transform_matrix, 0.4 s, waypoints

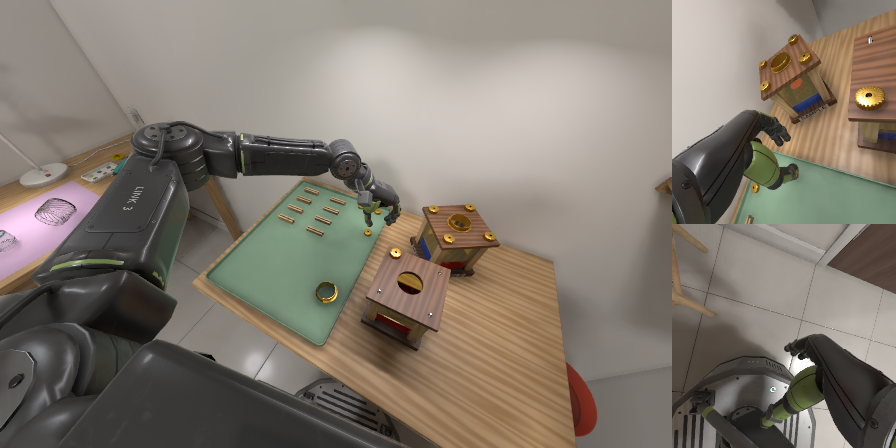R -63 -312 445, 37 52 -77, -37 -67 -64, 96, tips 15 -12 123, 21 106 124, 4 106 125, -13 107 122, -28 104 102. L 528 48 974, -1 0 -100, -52 85 0, 36, tips 15 -21 124, 24 -72 125, 7 -72 125, -10 -40 66, -21 -38 59. Base. Head 19 48. Camera 95 25 1425, 63 22 -74, 32 -95 0
right matrix: 0.849 -0.375 0.372 -0.063 -0.525 -0.672 0.522 -0.312 0.055 -0.638 -0.768 0.445; gripper: 0.096; thumb: 0.015 -0.012 0.123; index: 0.021 0.106 0.124; middle: 0.004 0.106 0.125; ring: -0.013 0.107 0.122; little: -0.028 0.104 0.102
left matrix: -0.852 -0.524 -0.009 0.528 -0.524 0.852 0.000 0.048 0.008 0.004 -1.000 0.974; gripper: 0.036; thumb: 0.015 -0.021 0.124; index: 0.024 -0.072 0.125; middle: 0.007 -0.072 0.125; ring: -0.010 -0.040 0.066; little: -0.021 -0.038 0.059
base: 0.000 0.000 0.000
head: 0.329 0.837

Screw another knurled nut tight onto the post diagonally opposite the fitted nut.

right matrix: 0.849 -0.374 0.373 -0.063 -0.525 -0.673 0.521 -0.312 0.056 -0.638 -0.768 0.445
left matrix: -0.536 -0.844 -0.004 0.555 -0.844 0.536 -0.001 0.066 0.003 0.003 -1.000 0.935; middle: 0.007 -0.073 0.125
